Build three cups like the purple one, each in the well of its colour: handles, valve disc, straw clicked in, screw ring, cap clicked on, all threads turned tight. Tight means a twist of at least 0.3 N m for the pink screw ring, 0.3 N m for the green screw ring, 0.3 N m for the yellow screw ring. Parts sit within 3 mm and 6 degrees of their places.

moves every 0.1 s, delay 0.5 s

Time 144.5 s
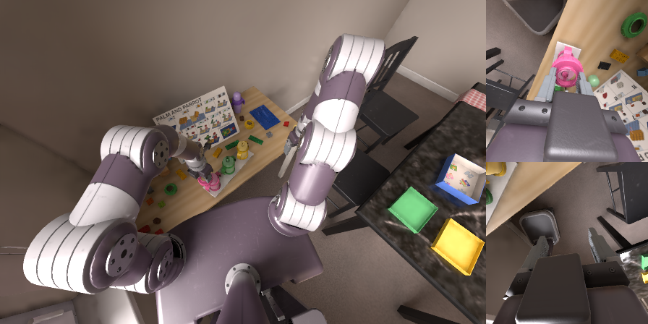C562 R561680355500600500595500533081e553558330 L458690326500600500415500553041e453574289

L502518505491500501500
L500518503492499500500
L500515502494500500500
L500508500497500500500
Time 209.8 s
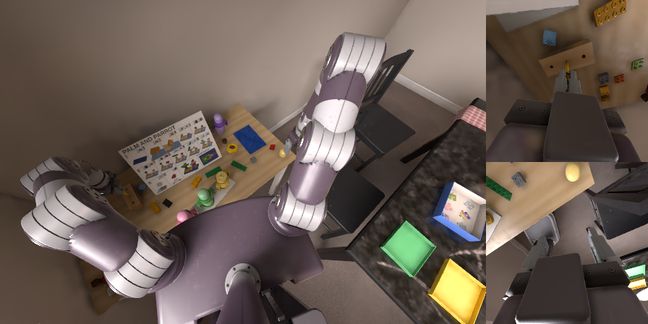C562 R561679355500600500595500533081e554557330 L354709315500600500516500401008e392601286

L501463500
L505462500
L518465502
L533472504
L548479507e530473501
L558483509e536476502
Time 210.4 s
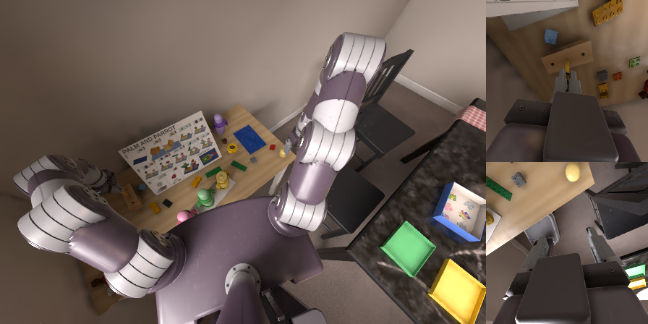C562 R561679355500600500595500533081e554557330 L354699315500600500515500401008e394593285

L563487509
L564489509
L564490509500500499500
L564491509
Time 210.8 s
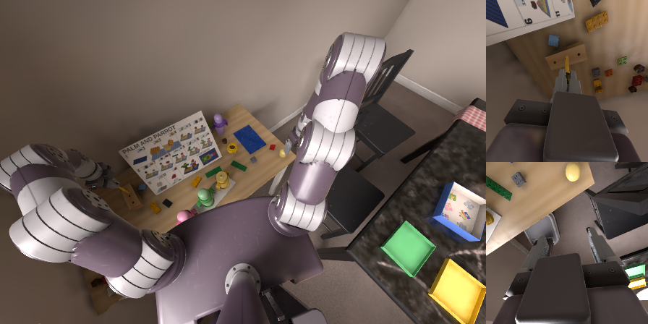C562 R561679355500600500595500533081e554557330 L364688317500600500516500401008e403580285

L564491509
L564491509500500499500
L564491509
L564491509
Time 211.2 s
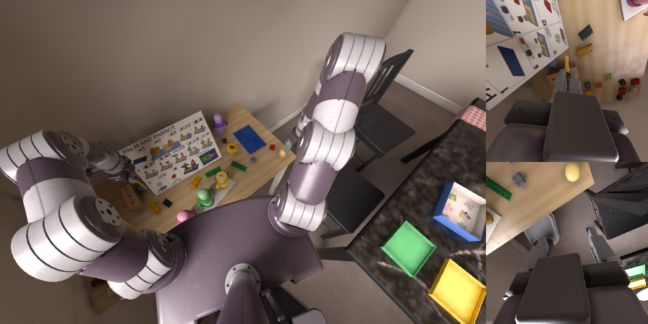C562 R561679355500600500595500533081e553557330 L393682322499600500516500401008e419571285

L563491509
L563491509
L563491509
L563491509500500499500
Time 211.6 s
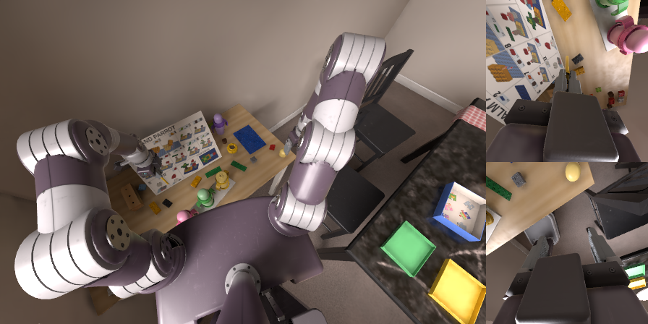C562 R561679355500600500595500533081e553557330 L420678327499600500516500401008e433566286

Re500499500 L562492509e529504502
L558494509
L545500506
L530506503
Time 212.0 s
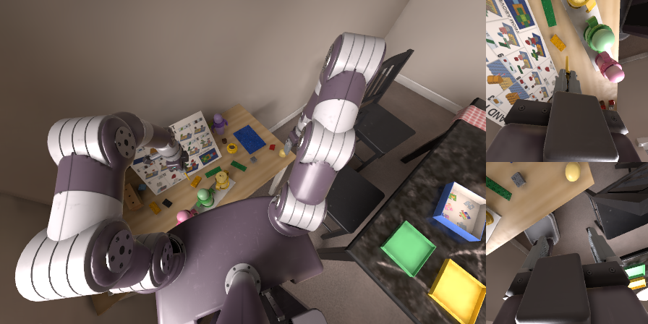C562 R561679355500600500595500533081e553557330 L447675331499600500516500401008e447563287

L515505502
hold
L500500499
hold
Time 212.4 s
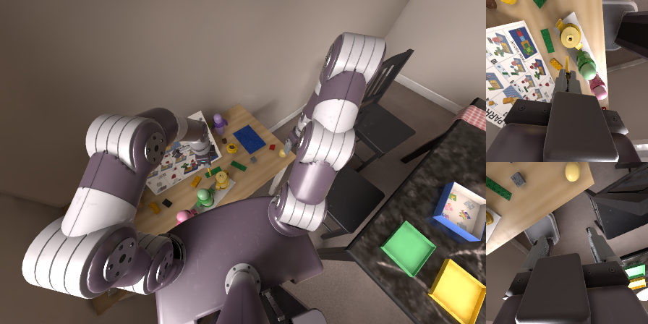C562 R561679355500600500595500533081e553557330 L468672335499600500516500401008e458565288

hold
hold
L500500499
L499502499
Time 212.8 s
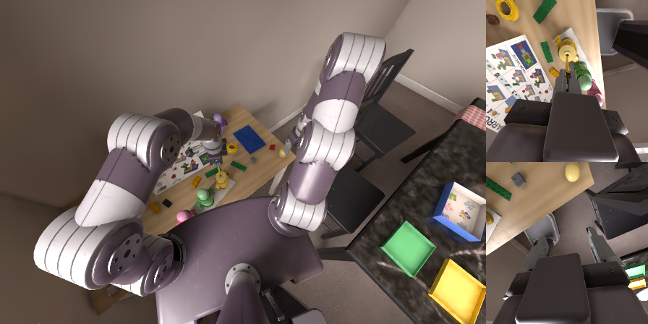C562 R561679355500600500595500533081e553557330 L474674335500600500516500401008e460567289

L499503499
L499503498
L499503498
L500503499
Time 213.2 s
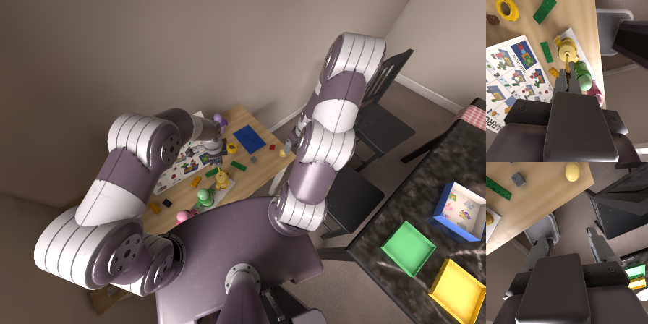C562 R561679355500600500595500533081e553557330 L474674336500600500516500401008e460567290

L500502499
L501502499
L500503499
L499504499
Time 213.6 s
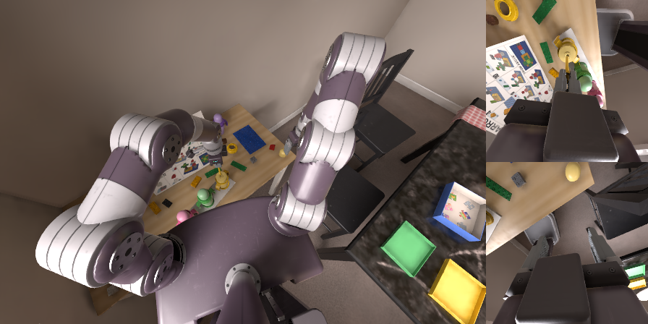C562 R561679355500600500595500533081e553557330 L474676335500600500516500401008e460568290

L499503499
hold
hold
hold
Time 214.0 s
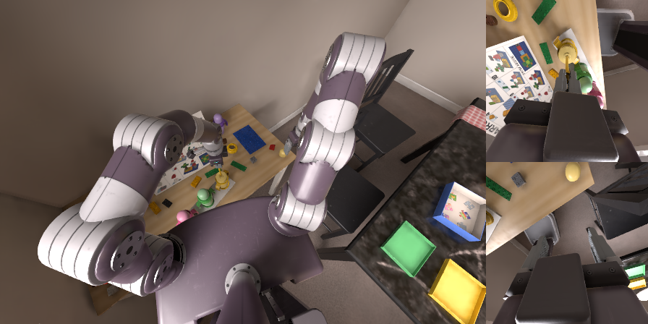C562 R561679355500600500595500533081e553557330 L475678336500600500516500401008e461569291

hold
hold
L499499498
hold
L499499498
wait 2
